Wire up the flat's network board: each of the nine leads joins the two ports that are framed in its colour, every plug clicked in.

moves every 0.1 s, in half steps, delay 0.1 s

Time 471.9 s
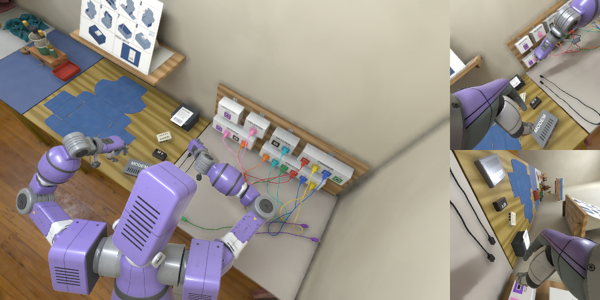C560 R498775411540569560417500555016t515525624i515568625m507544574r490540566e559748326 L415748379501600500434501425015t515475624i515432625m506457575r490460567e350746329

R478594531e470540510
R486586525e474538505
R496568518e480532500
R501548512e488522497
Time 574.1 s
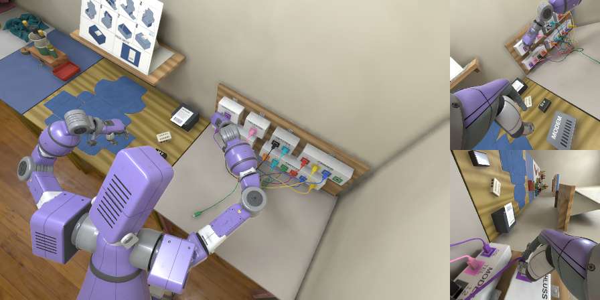C560 R524757441542563566416500554000t520544621i520553625m506545563r490543556e547726328 L411748399501600500423501437015t515475624i515432625m506457575r490460567e340746360

hold
R512494506
R507496502e504494495
R504496502t496503499i500492497m500500502r500499502e502490499
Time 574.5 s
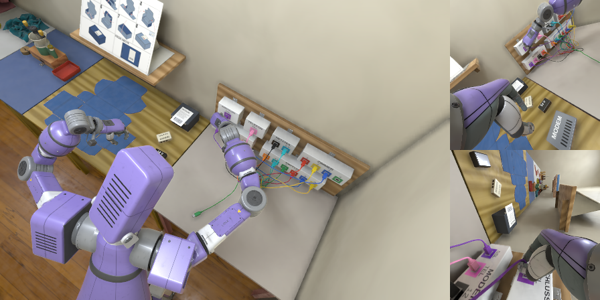C560 R524758441542562566416500554000t520544621i518552624m506545563r490543556e547726327 L411748399501600500423501437015t515475624i515432625m506457575r490460567e340747360

Rt496491502i499506500m500500504r500499505e500494500
Rt496484503i498515501m500498508r500496507
Rt496484502i498517501m500499509r500498507
Rt497488501i497519502r500499506
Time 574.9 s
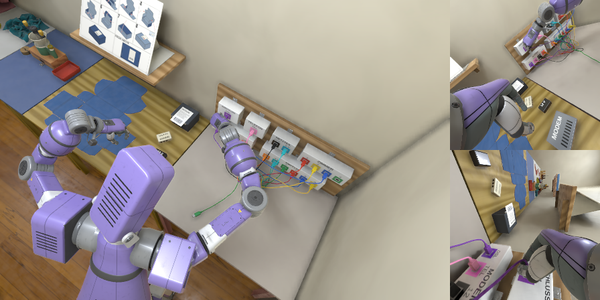C560 R524758441542562566416500554002t516532624i517555623m506543569r490540562e547725327 L412748399501600500423501437015t515475624i515432625m506457575r490460567e340746360

Rt499495500i497518502m500500502
Rt500499500i497515502m500500501
Ri499500500
Ri500494500
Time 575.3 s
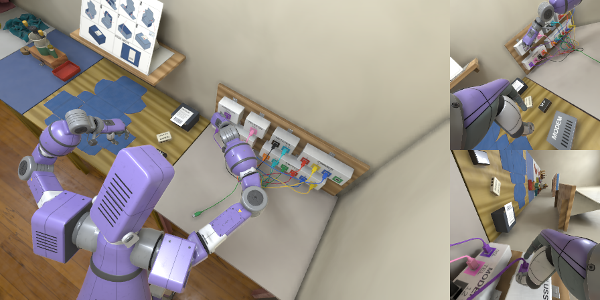C560 R524757441542562566416500554019t515525624i514575625m506543573r490540566e547725327 L412748400501600500423500437015t515475624i515432625m506457575r490460567e340746360

Ri501493500
hold
hold
R497492492
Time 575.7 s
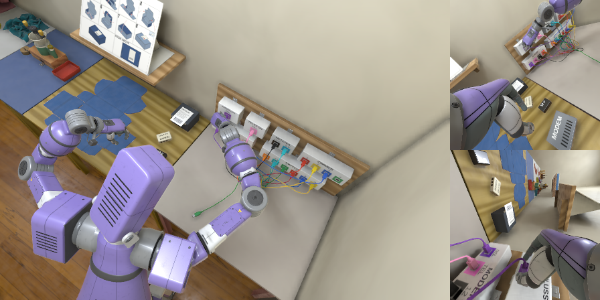C560 R524757441543561566416500554016t515525624i515569625m506543574r490540566e547725327 L412748400501600500423500437015t515475624i515432625m506457575r490460567e340746360

R491482482
R484470469
R476460455
R470450437496502501500
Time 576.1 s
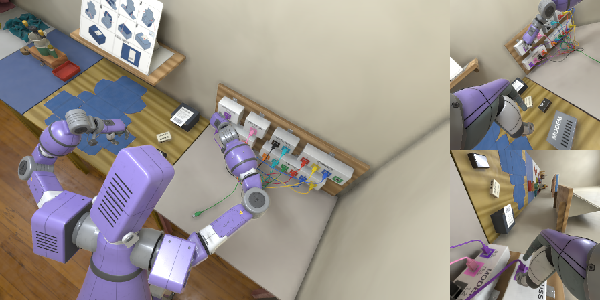C560 R522753437543561567416500554016t515525624i515569625m506543574r490540566e550723323 L412748400501600500423501437015t515475624i515432625m506457575r490460567e340746360

R468446421491502504500
R470454417481506512500
R478464421474510519500e513466470 Le500500500
R484476429470512523500
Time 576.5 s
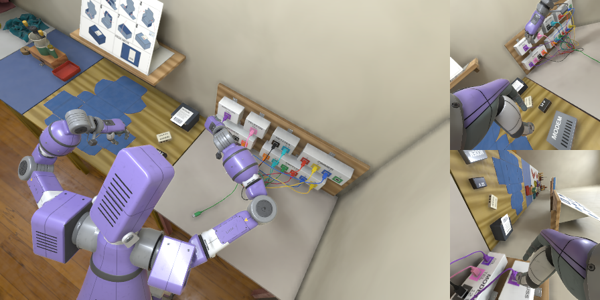C560 R516743421541569560418500557016t515525624i515569625m506543574r490540566e554717316 L412748399501600500423501437015t515475624i515432625m506457575r490460567e340746360

R490482433468512524500
R491492434468510524500
R495496436468510524500
R499504436469512526500
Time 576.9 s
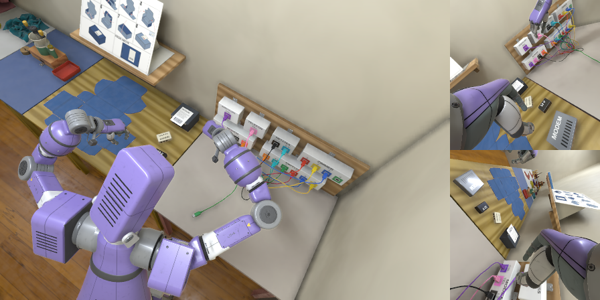C560 R513741406532586540423500563016t515525624i515569625m506543574r490540566e556714311 L412748400501600500423501437015t515475624i515432625m506457575r490460567e340746360

R501510434470512527500
R502516436472512526500
R503522438472512526500e514508465
R503528438472512526500e514510462
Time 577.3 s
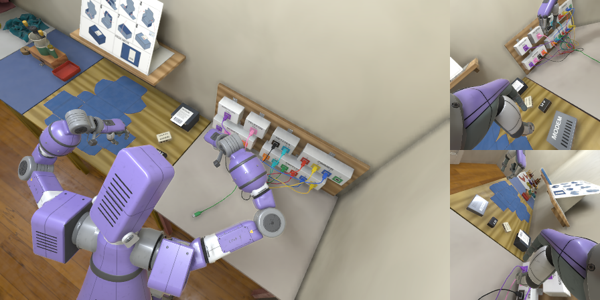C560 R513743394520596522428499569016t515525624i515569625m506543574r490540566e558715306 L412748400501600500423501437015t515475624i515432625m506457575r490460567e340746360

R504532439473512528500e514516459
R506538441473510528500e513518458
R507544442474510529500
R507548442474512529500
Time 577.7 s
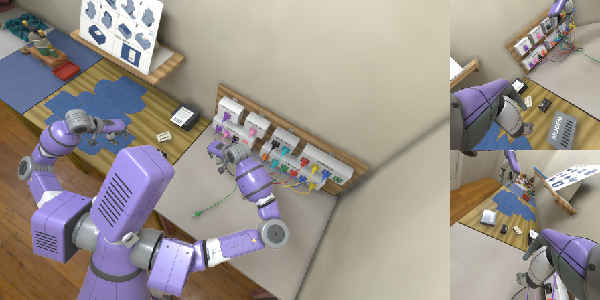C560 R513751378499600500434500575016t515525624i515569625m506543574r490540566e561719295 L412748400501600500423501437015t515475624i515432625m506457575r490460567e340746360

R506552445476512531500
R506556448476512531500
R504560449477512530500
R506564451478512531500
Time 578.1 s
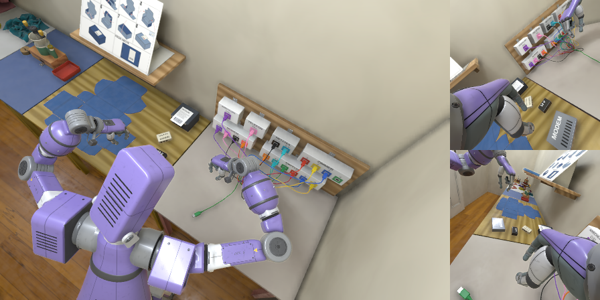C560 R514762366477596483441500581016t515525624i515569625m506543574r490540566e563725285 L412748400501600500423501437015t515475624i515432625m506457575r490460567e340746360

R504566455478510531500
R503572458480510533500
R497576460481510532500
R494586459485510526500
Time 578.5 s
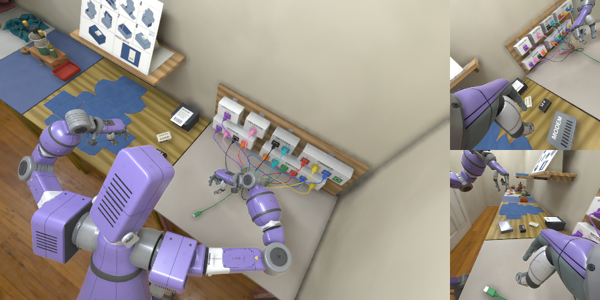C560 R513774357457586473447500585016t515525624i515569625m506543574r490540566e563729279 L412748400501600500423501437015t515475624i515432625m506457575r490460567e340746360

R490598460487508520500
R485594466
R484584475
R484566482500500500500
